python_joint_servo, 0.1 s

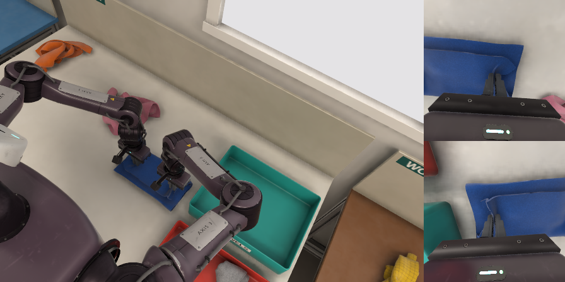R joints 78 17 -106 85 -70 -10 158, 452 -41 846, 0 0 -100, 0 100 0, 4. L joints 74 33 -100 92 -71 -14 148, 452 132 847, 0 0 -100, 0 100 0, 4. Torso joints 796. Base. Camera 72 -309 1872, 51 21 -83, 54 -84 12
right.servo_j([1.362, 0.294, -1.844, 1.477, -1.214, -0.167, 2.753])
right.gripper.move(0.004)
left.servo_j([1.296, 0.576, -1.747, 1.610, -1.247, -0.250, 2.581])
left.gripper.move(0.004)
torso.move(0.796)
base.move(0.000, 0.000, 0.000)

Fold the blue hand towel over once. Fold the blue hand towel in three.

right.servo_j([1.361, 0.297, -1.845, 1.476, -1.214, -0.166, 2.749])
right.gripper.move(0.042)
left.servo_j([1.293, 0.579, -1.749, 1.607, -1.243, -0.249, 2.575])
left.gripper.move(0.042)
